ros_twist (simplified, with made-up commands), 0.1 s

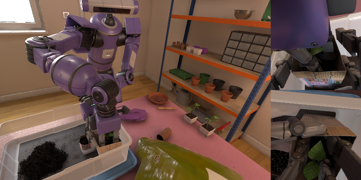R 701 -253 90, 0 0 -100, 99 -13 0, 21. L 694 -260 123, 86 9 -50, 7 -100 -6, 85. Camera 1076 -383 569, -73 47 -49, 52 85 6

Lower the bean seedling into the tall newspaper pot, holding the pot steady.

right_twist: {linear: {x: 0.001, y: 0.005, z: 0.074}, angular: {x: 0.00, y: 0.00, z: 0.00}}
right_gripper: {position: 0.020}
left_twist: {linear: {x: -0.004, y: -0.005, z: -0.003}, angular: {x: 0.00, y: 0.00, z: 0.00}}
left_gripper: {position: 0.083}
